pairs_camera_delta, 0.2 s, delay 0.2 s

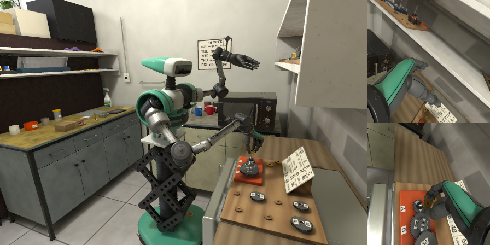R 364 151 1066, 3 96 28, 84 -18 52, 20, tips 15 29 124, 24 64 125, 6 65 125, -10 43 56, -22 42 51. L 399 -349 1182, 46 60 -65, -86 13 -49, 96, tips 15 12 123, 21 -106 124, 4 -106 125, -13 -107 122, -28 -104 102. Base. Camera 1409, -3 -96 -28

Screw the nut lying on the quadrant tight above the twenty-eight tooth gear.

R: position x=+0 y=+17 z=+6 rotation rx=-0.4 ry=+0.0 rz=+0.2 grip=-15 thumb thumb_x=+3 thumb_y=+28 thumb_z=-10 index index_x=-2 index_y=-13 index_z=-4 middle middle_x=+0 middle_y=-13 middle_z=-5 ring ring_x=+0 ring_y=-1 ring_z=+0 little little_x=+1 little_y=+0 little_z=+0 | L: position x=+0 y=+0 z=+0
